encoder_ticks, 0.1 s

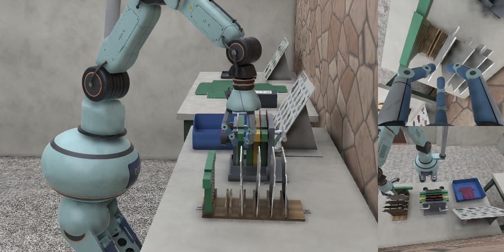R joints 30 23 95 5 55 -33, 436 -253 1011, 1 0 -100, 100 0 1, 26, tips 0 -21 147, 18 10 147, -18 10 146. Torso joints 280. Base. Camera 455 -1629 1429, -12 96 -26, 99 12 -1
2390,2314,3132,2102,2669,1677,26,0,-21,147,18,10,147,-18,10,146,280,0,0,2048

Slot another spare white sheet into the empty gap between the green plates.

2388,2325,3139,2102,2651,1678,26,0,-21,147,18,10,147,-19,11,147,280,0,0,2048
